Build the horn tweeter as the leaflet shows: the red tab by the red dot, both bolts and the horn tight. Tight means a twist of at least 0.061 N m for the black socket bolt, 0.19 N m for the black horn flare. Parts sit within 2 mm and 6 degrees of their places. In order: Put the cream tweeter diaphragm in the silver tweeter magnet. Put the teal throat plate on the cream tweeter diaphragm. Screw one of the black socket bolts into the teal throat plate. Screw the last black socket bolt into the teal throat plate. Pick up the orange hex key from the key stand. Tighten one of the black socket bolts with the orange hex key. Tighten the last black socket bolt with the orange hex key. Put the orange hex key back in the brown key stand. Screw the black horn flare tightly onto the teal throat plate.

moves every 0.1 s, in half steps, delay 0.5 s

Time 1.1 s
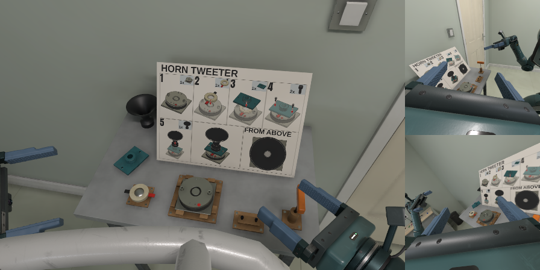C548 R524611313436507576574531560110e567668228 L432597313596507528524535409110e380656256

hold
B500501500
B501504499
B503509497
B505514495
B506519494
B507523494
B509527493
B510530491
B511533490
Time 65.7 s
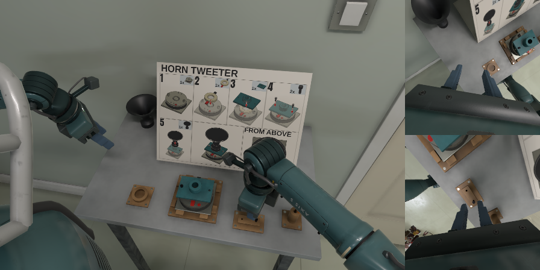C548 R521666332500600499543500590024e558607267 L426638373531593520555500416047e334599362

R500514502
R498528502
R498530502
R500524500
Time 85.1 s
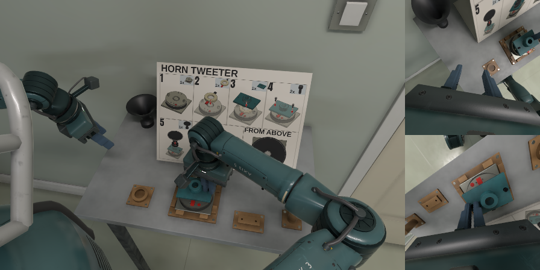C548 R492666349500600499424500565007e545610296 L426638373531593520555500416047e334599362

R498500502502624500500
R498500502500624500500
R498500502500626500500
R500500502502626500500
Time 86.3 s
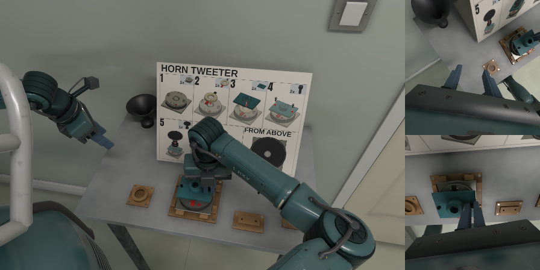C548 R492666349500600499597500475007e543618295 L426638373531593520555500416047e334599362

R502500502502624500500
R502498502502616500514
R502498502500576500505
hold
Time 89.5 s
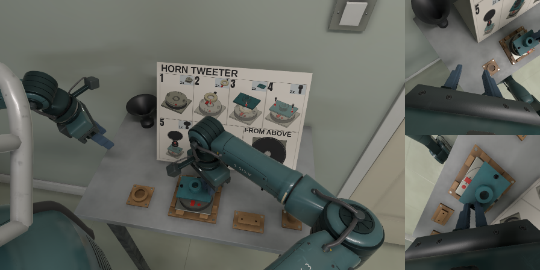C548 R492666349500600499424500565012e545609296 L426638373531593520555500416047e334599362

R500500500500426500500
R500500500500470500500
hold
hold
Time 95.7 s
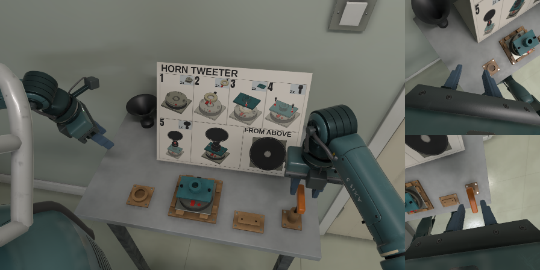C548 R545644333500600500598500480036e559604260 L426638373531593520555500416047e334600362

R500546500
R500526500
R500510500
R500504500
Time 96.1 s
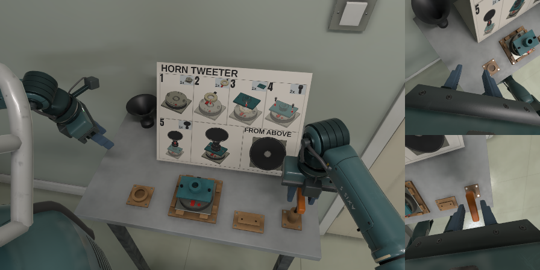C548 R545656333500600500598500481036e559608259 L426638373531593520555500416047e334600362

hold
R500500500500500500464
hold
hold
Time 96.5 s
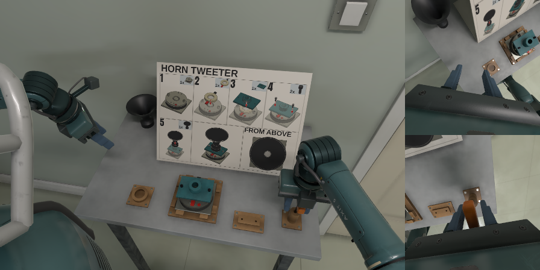C548 R545665333500600500598500481036e559610259 L426638373531593520555500416047e334600362

hold
hold
hold
hold
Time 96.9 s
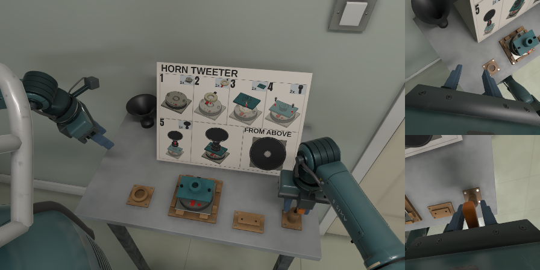C548 R545665333500600500598500481031e559610259 L426638373531593520555500416047e334600362

hold
R500488500
R500472500
R500448500e504476500
R498430500500498500500 Le502492500
R494426502498490500500
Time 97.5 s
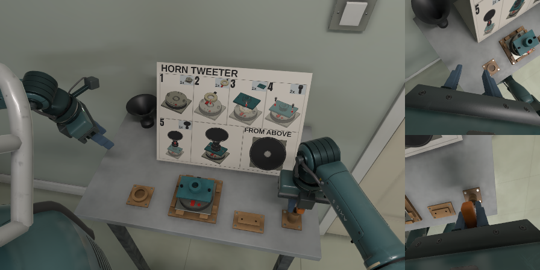C548 R545665333500600500598500481015e559610259 L426638373531593520555500416047e334600362

R486434505498476500500
R469452510498450500500
R453470512500426500500
R443486516500410500500
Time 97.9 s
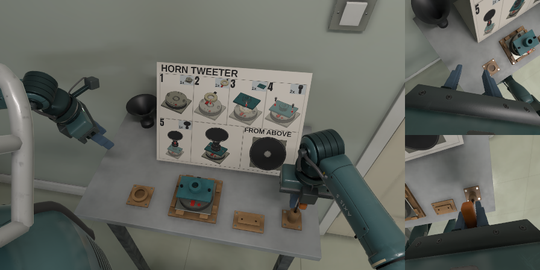C548 R545655333500600500598500481015e559606259 L426638373531593520555500416047e334599362

R438492517500400500500
R436494517498398500500
R434496517498398500500
R436496517500398500500
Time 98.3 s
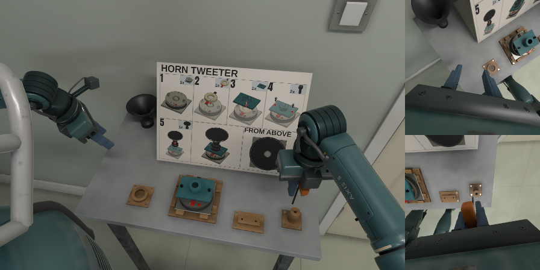C548 R539645335500600499599500515015e559603264 L426638373531593520555500416047e334599362

R436494517500398502500
R436494517500398500500
R436494517500398500500e485484543
R436494517498396500500e482474545
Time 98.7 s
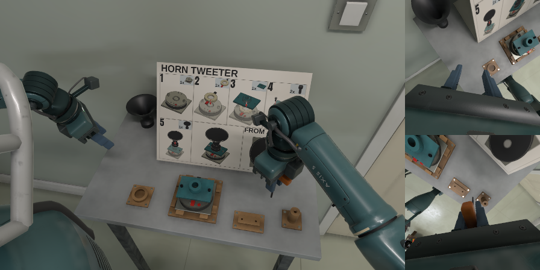C548 R526643338501600499564500577015e557604272 L426638373531593520555500416047e334599362

R436494517498396500500e480480545
R436494517500398500500
R436496517500398502500
R436496517498396500500
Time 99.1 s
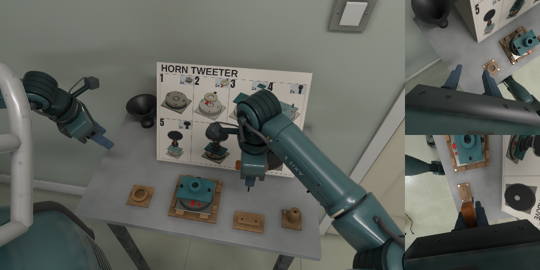C548 R513642342501600500495500600015e554603281 L426639373531593520555500416047e334599362

R436498517498398500500
R436502517500398500500
R436508517500398500500
R434512519500398500500
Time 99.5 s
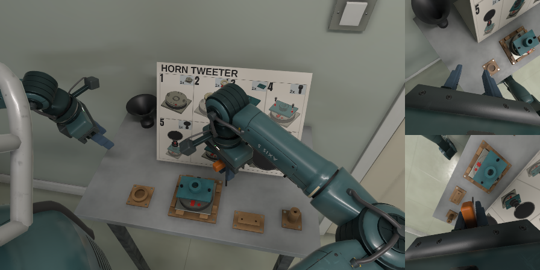C548 R499641346500600500428500570015e549600291 L426638373531593520555500416047e334599362

R436516519500400500500
R445520516500414500500
R459524513500434500500
R475524508500458500500
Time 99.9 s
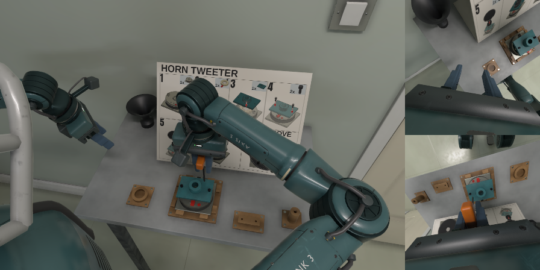C548 R486641349501600500400501503015e542601301 L426638373531593520555500416047e334599362

R490520503500482500500
R496510500500494500500
hold
R500500500
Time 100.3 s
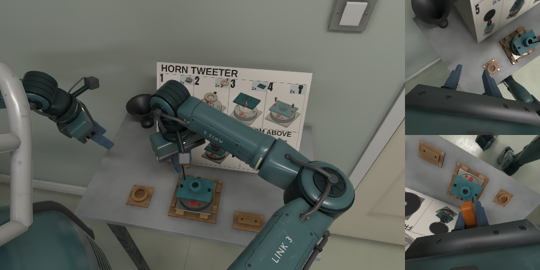C548 R474645353501600500417500444015e534602309 L426638373531593520555500416047e334599362

hold
hold
R502502498500494502500
R502506498500488502500
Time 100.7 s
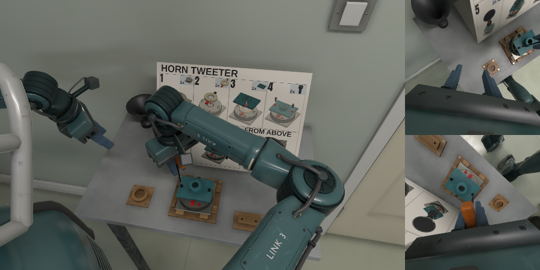C548 R473648353501600500423500437015e533603310 L426638373531593520555500416047e334599362

R502508496500484502500
R502508496500484502500
R502508498
R502510500500496500500
R500512500
R500512500
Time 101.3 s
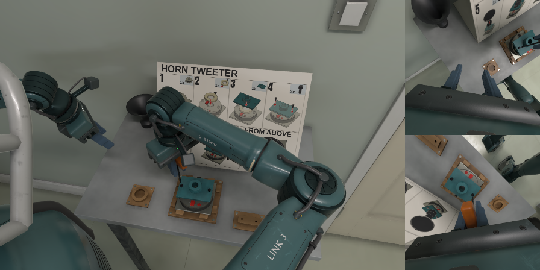C548 R473649353500600500426500433015e534604309 L426638373531593520555500416047e334599362

R500508500
hold
hold
R500504500498514500500
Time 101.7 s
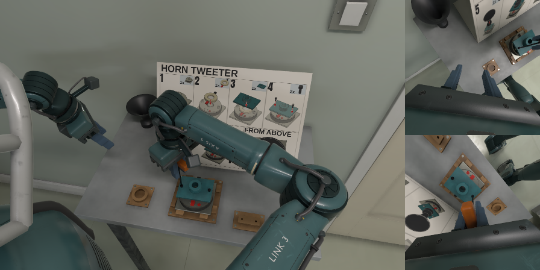C548 R474651353499600500430499428015e534605308 L426638373531593520555500416047e334599362

R500504500498550500500
R500504498500582500500
R500504498500596500500
R500504498498596500500
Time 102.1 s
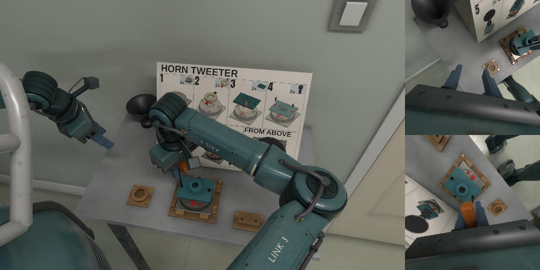C548 R474652353499600500430499428015e534605308 L426638373531593520555500416047e334599362

R500504500498598500500
R500504500498598500500
R500504500500598500500
R500500500500596500500
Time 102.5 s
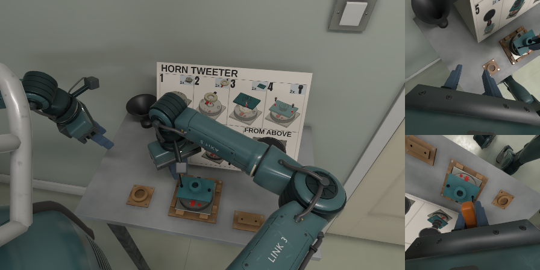C548 R474652353499600500405499469015e534606308 L426638373531593520555500416047e334599362

R500502500500596500500
R500504500500596500500
R500504500500596500500
R500504500500598500500
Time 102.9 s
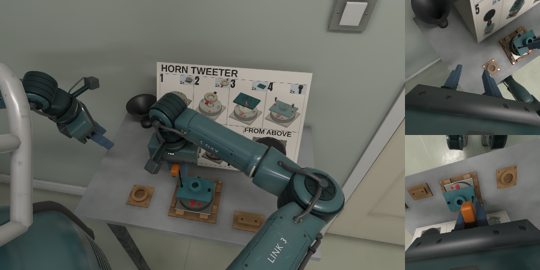C548 R474652353499600499407500537015e534607309 L426638373531593520555500416047e334599362

R500504500500598500500
R500504500500596500500
R500504500500596500500
R500504500500596500500
